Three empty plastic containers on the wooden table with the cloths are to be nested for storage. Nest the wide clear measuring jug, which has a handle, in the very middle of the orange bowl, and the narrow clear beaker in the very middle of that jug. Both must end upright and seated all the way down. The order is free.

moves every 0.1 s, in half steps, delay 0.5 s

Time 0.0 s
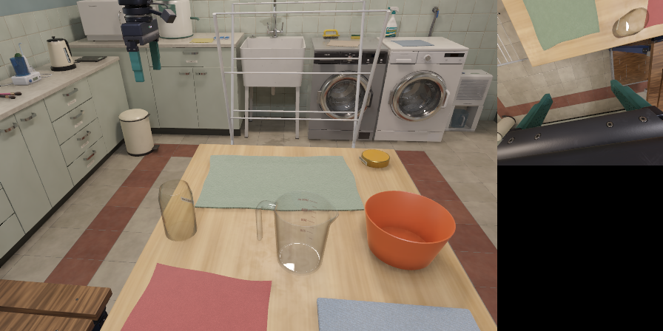C531 R433556469500600500490500401110e395474352

hold
R510502490
R525508474
R548514449
R568522427
R582526412503500500500
R591528405503500500460
R591530402503500500460
R591530402500500500460
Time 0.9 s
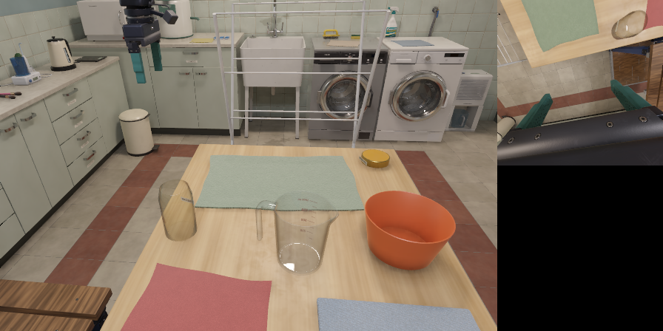C531 R436557465500600500490500401110e396473350

R591530402500500500460
R591530402501500499460
R593530400
R593530400
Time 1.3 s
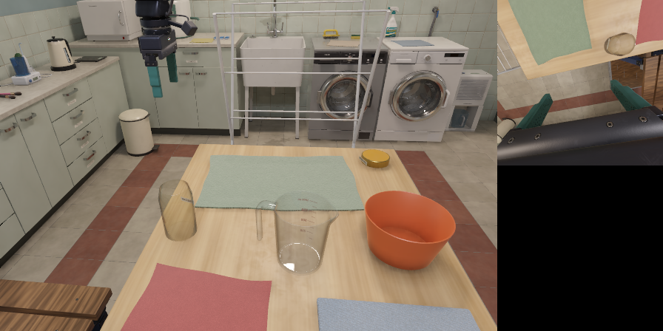C531 R451562449500600502490502401102e399468340

R594530402
R591530402501500501500
R591532402503500500500
R591530402
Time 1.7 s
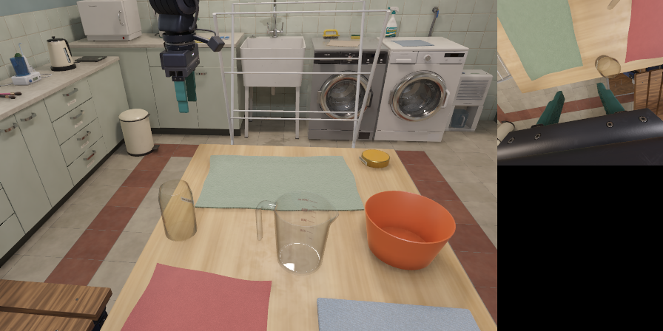C531 R467567432500600502490502401041e402466332

R591530402
R593530403
R591532402503500500500
R593534403
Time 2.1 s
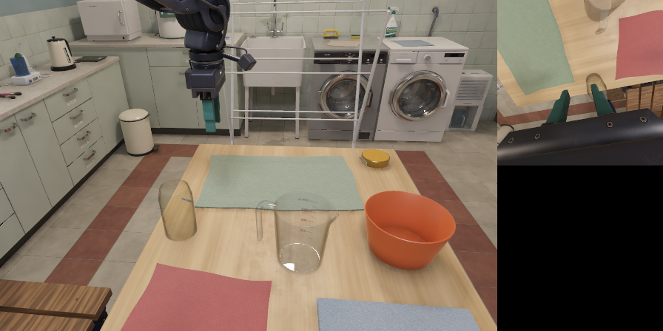C531 R483573414500600503490503401040e406465326

R591536402
R591540405e544514494
R587548409
R580558416501500499500
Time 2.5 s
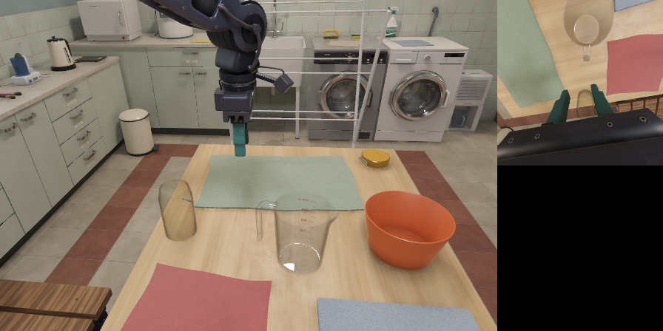C531 R499578397500600504490504401040e412465322

R564562434
R542558457
R519544482
R507522493
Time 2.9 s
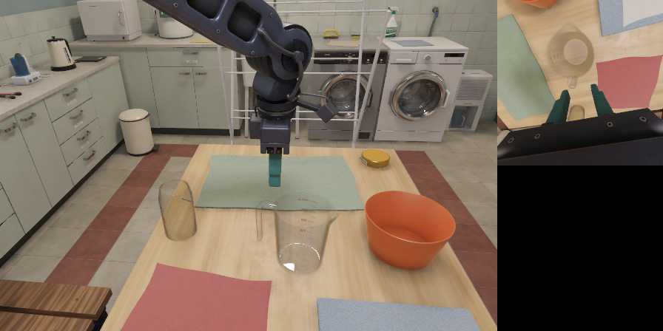C531 R515585380500600505490505401040e420468321

hold
R500500500
hold
hold
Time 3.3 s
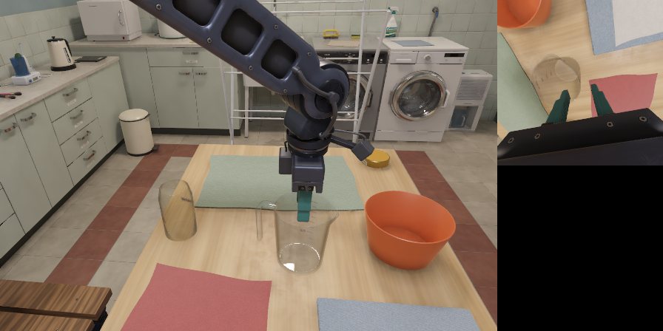C531 R524595371501600506490506401040e427471321

R500512503
R500532506
R500554508
R499566507
R500564506
R500556503
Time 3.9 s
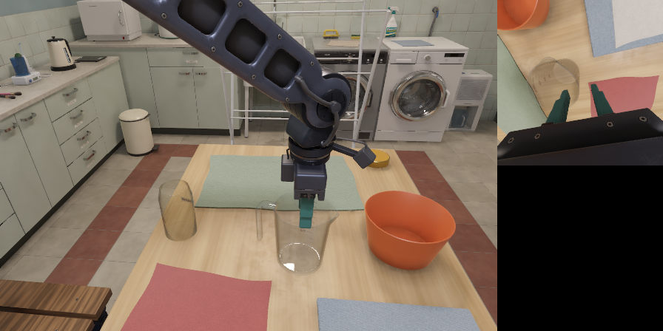C531 R524596371501600506490506401040e428471321

R500536503
R500520500
hold
R500500500500500500460
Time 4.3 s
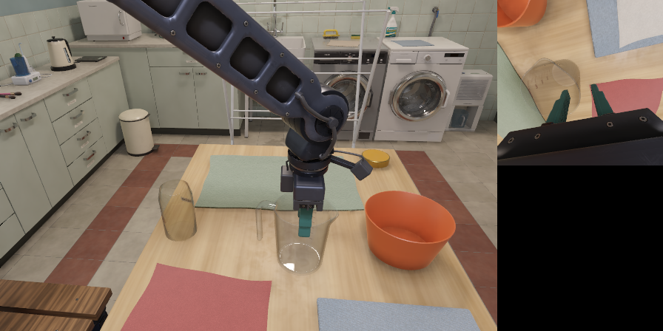C531 R524606372501600506490506401040e432475324

hold
hold
hold
hold
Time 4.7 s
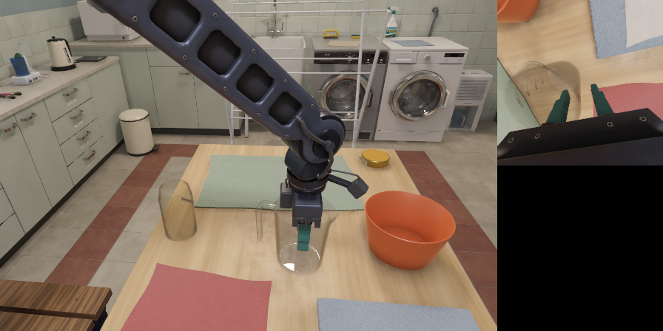C531 R524612372501600506490506401040e435476325

hold
hold
R500500500500500500500
hold
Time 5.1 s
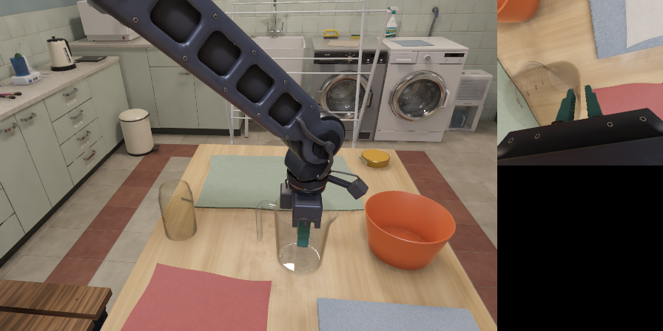C531 R524612372501600506490506401003e435476325

hold
R500476500
R503452500
R507416501
R514396502
R528382505
R546382507
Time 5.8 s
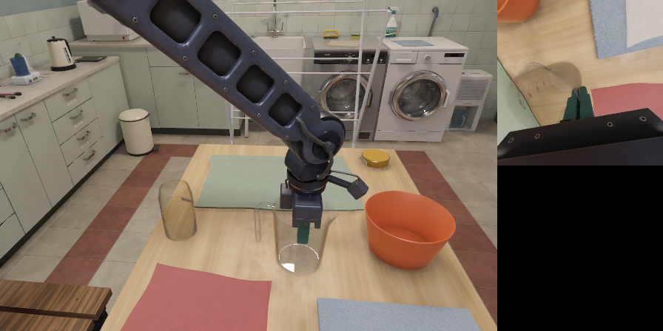C531 R524612372501600506490506401003e435476325

R568394509
R587410512
R605434513
R617456516
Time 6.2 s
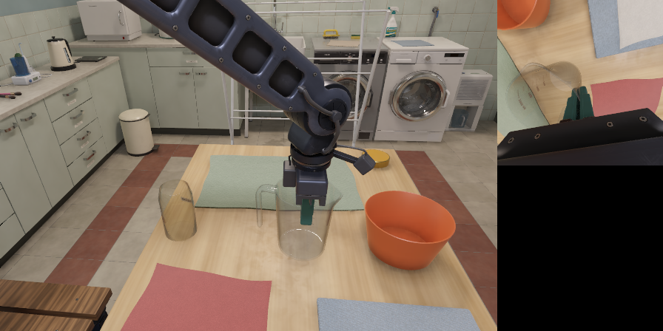C531 R526595373501600506490506401003e429472321

R624478517e583562534
R628490518
R629498517
R628502518
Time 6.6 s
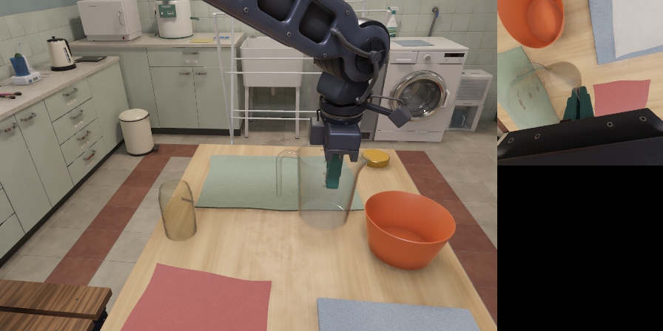C531 R540578374501600506490506401003e434474322

R617518516
R597532513
R565542509
R534540504
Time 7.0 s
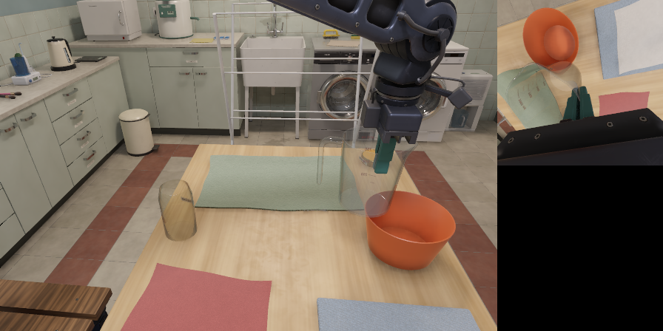C531 R562575377500600506490506401003e449486327

R513528501
hold
hold
hold
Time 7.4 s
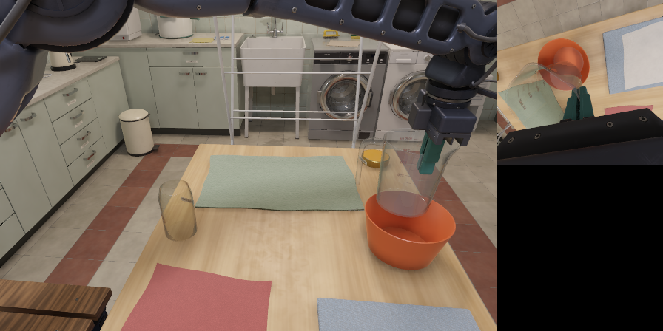C531 R580580379500600506490506401003e464501331

hold
R502518504
R503538506
R503564506501500501500
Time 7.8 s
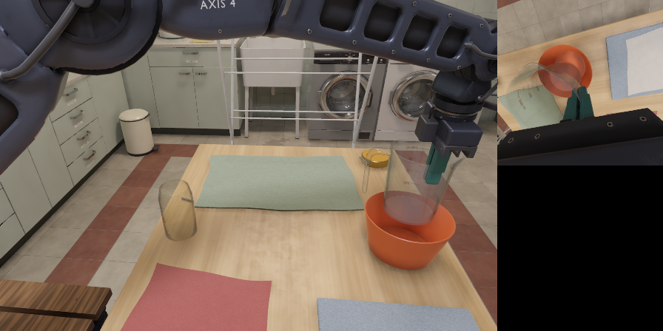C531 R581584379501600506490506401003e466503331

R502574504
R501580501
R503580500
R503576497
R504566498
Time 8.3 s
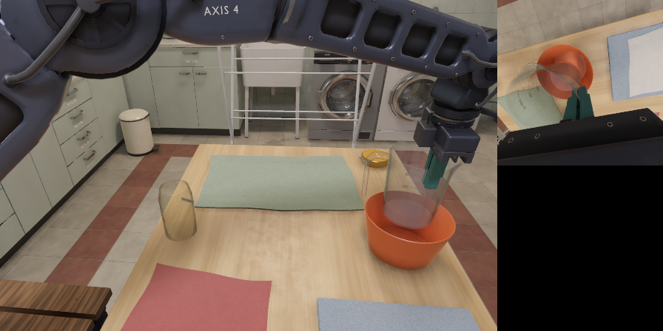C531 R582589380501600506490506401003e467505332

R503548500
R500534500
R500516500
hold
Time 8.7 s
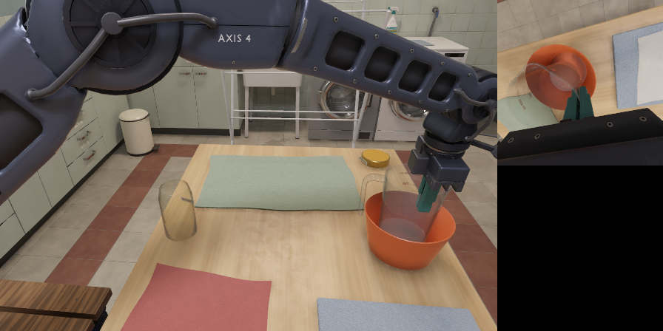C531 R582604380500600506490506401003e470509333

R500500500
hold
hold
R500500500500500500527
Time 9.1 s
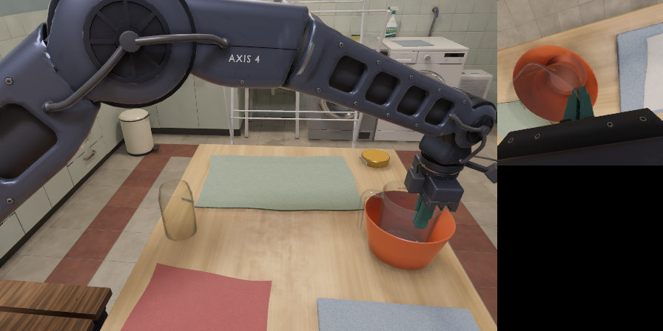C531 R583611380500600506490506401003e472512334

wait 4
R500500500
R499486499
R500460497
R487430499
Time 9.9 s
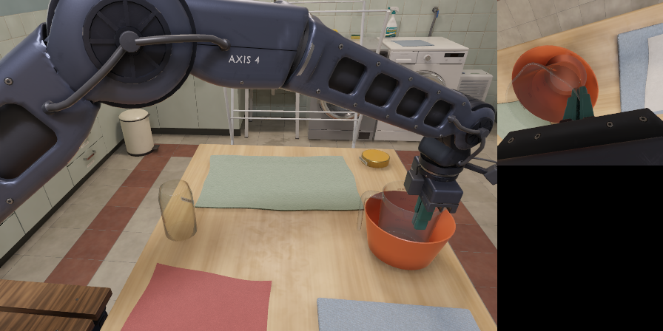C531 R583611380501600507490507401022e472511334

R468410503
R434418509
R404442518
R383474525
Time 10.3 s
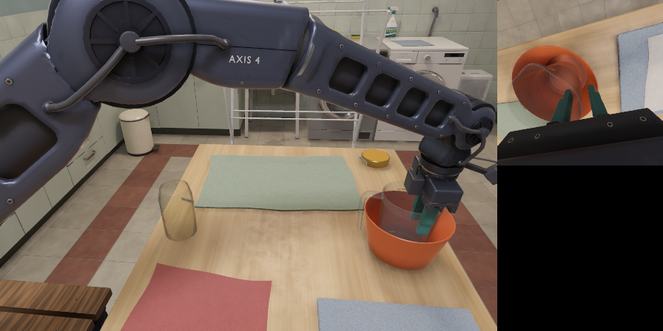C531 R583609380501600507490507401030e471511333

R374490530
R371494530499500501540e411430507
R369496529499500501540
R371496530497500500540
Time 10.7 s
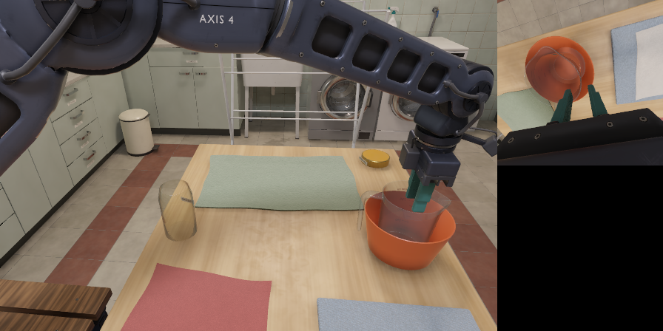C531 R573595381501600507490507401030e462500332

R371496530497500500540
R371494530497500500540
R371494530499500501540
R371496530496500502500
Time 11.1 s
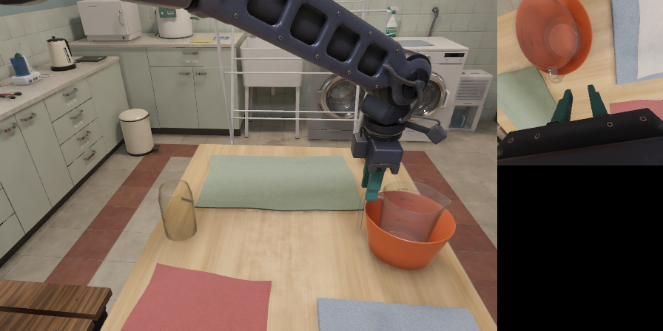C531 R551594387501600506490507401030e447487333

R371496530
R371496530
R371494530497500500500
R371496530
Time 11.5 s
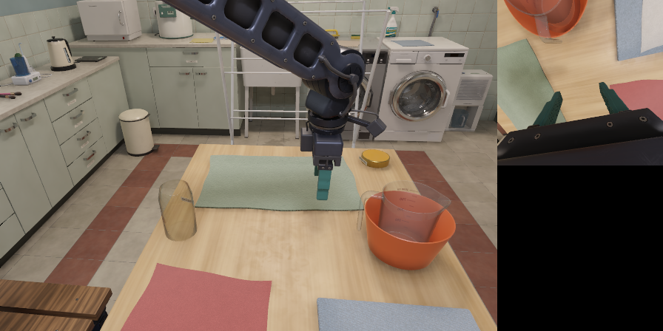C531 R529593392501600505490505401086e432477332

R371496530496500502500
R372496529
R371496530
R369494529497500500500
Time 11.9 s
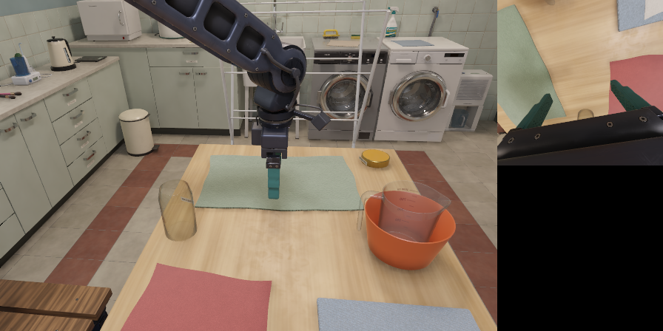C531 R506592398501600503489503401109e419471330

R371494530
R375502529
R382514527499500501500
R406530522
